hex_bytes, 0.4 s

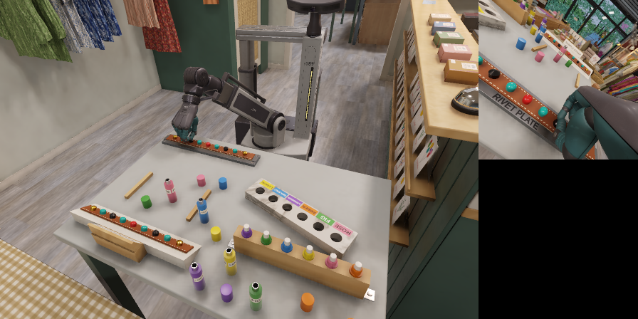R -204 559 827, 1 100 -1, -43 0 -90, 0, tips 15 43 98, 20 52 98, 7 33 75, -8 29 68, -17 31 61. Base. Camera 581, -3 62 78, 100 5 0

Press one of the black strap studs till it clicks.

7F58007EB800800800FF28037F18178018188178017FA8078037FF8058018007FC800800800
